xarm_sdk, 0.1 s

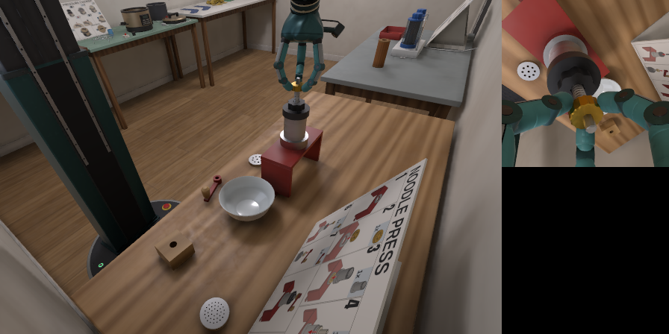R 591 233 276, 8 -27 -96, 32 -90 29, 26, tips 0 -22 152, 19 11 152, -18 10 152. Base. Camera 828 -334 526, -43 64 -64, 85 53 -5
arm.set_servo_cartesian([590.8, 232.8, 275.6, 163.4, 0.7, 19.3])
arm.set_gripper_position(149)
arm.move_thumb(0.0, -21.9, 151.7)
arm.move_index(18.6, 10.7, 151.9)
arm.move_middle(-17.6, 10.1, 151.7)
base.move(0.0, 0.0, 0.0)

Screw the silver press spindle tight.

arm.set_servo_cartesian([591.2, 233.1, 276.1, 163.3, 0.1, -8.2])
arm.set_gripper_position(65)
arm.move_thumb(0.0, 0.8, 140.2)
arm.move_index(-8.9, -5.0, 133.6)
arm.move_middle(9.2, -5.5, 133.5)
base.move(-0.1, 0.0, 0.0)
